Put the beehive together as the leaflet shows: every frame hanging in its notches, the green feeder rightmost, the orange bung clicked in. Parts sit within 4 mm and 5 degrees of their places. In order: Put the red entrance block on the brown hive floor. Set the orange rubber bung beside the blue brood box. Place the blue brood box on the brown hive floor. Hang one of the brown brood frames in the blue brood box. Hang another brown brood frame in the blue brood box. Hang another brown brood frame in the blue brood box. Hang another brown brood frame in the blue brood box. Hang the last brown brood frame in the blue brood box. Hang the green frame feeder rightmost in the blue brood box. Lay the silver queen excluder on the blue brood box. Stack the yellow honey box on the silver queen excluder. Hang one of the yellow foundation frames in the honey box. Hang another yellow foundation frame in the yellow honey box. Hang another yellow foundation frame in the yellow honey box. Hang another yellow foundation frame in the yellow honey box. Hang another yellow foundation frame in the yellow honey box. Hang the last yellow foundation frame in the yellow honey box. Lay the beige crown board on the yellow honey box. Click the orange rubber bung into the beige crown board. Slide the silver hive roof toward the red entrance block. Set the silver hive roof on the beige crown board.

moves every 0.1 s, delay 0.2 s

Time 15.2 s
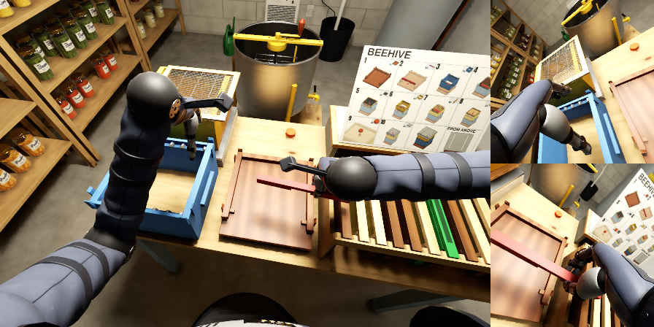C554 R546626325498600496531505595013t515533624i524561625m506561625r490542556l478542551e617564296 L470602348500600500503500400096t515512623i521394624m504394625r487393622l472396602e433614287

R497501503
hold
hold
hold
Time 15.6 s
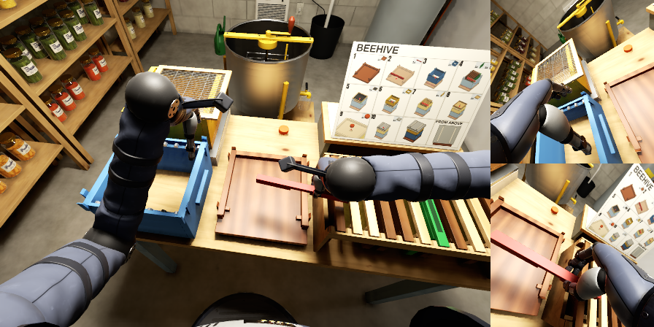C554 R546626325498600495531505595013t515533624i524561625m506561625r490542556l478542551e619564293 L470602347500600500503500400096t515512623i521394624m504394625r487393622l472396602e434614286

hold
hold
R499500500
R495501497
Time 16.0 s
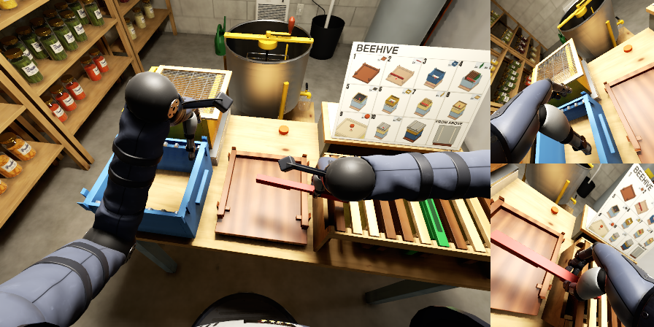C554 R546626325498600495531505595013t515533624i524561625m506561625r490542556l478542551e618564294 L470602348500600500503500400096t515512623i521394624m504394625r487393622l472396602e434614287

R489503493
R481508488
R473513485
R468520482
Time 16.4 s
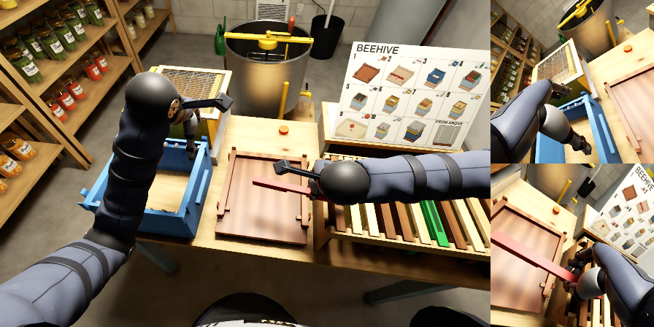C554 R543627323498600495532505595013t515533624i524561625m506561625r490542556l478542551e616566295 L470602348500600500503500400096t515512623i521394624m504394625r487393622l472396602e434614287

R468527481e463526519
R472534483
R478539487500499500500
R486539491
